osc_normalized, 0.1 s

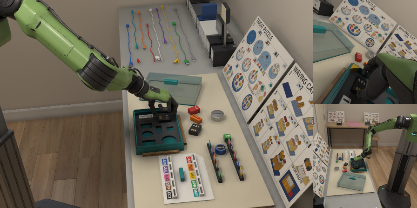R 298 -542 873, 6 -13 -99, 44 -88 14, 42, tips 15 19 125, 24 76 126, 6 76 126, -10 40 64. Base. Camera -925 -1016 1789, 77 32 -55, 35 -94 -5

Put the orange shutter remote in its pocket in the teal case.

[0.007, -0.024, 0.015, -0.015, 0.023, 0.080, 0.31, 0.000, 0.032, 0.000, 0.000, -0.016, 0.000, 0.000, -0.023, 0.001, 0.000, 0.000, 0.000, 0.000, 0.000, 0.000]
